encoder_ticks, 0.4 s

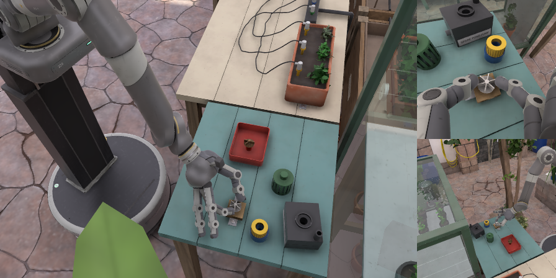R joints 9 58 6 107 14 -41 93, 761 -46 52, 77 -5 -64, -7 -100 0, 28, tips 0 -26 176, 30 115 165, 0 25 177, -30 119 162. Torso joints 862. Camera 978 -438 947, -36 48 -80, 84 54 -5
2154,2713,2120,3264,2203,1576,3106,28,0,-26,176,30,115,165,0,25,177,-30,119,162,862

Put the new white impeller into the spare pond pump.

2146,2633,2113,3303,2195,1624,3102,13,0,-14,172,30,106,172,0,8,172,-30,106,170,862
